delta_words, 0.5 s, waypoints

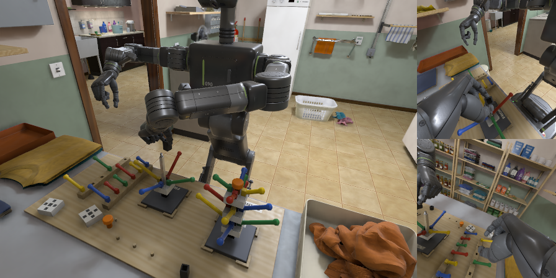R -370 333 820, 22 91 -36, -39 -26 -88, 14, tips 15 26 125, 15 68 125, 6 43 74, -10 40 66, -22 39 60. L -130 375 627, 26 90 35, 80 0 -60, 5, tips 15 -32 124, 15 -61 125, 7 -43 64, -10 -40 58, -21 -38 54. Base. Camera 644, 1 50 86, 100 -2 0

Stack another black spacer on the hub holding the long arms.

R right 0 tipaway 0 open 1t500500500i500500500m500500499r500500500l500500500 L left 22 down 8 near 1 ccw 13 close 5t505464482i508535481m500500500r500500500l501500501 B500500500
